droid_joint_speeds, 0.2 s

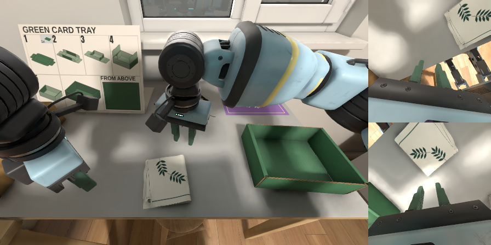R joints 133 13 -84 98 97 -96 -75, 473 0 854, 1 -1 -100, 33 94 0, 30. L joints 134 53 -77 138 108 -99 47, 357 202 873, -1 0 -100, -64 -77 1, 30. Torso joints 251. Base. Head 0 46. Camera 241 0 1152, 70 0 -72, 0 -100 0

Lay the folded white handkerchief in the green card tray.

[-0.05, 0.03, 0.01, 0.18, -0.03, 0.03, -0.15, 0.75, 0.00, 0.00, 0.00, 0.00, 0.00, 0.00, 0.00, 0.73, 0.000, 0.000, 0.000, 0.00, 0.00, 0.00]
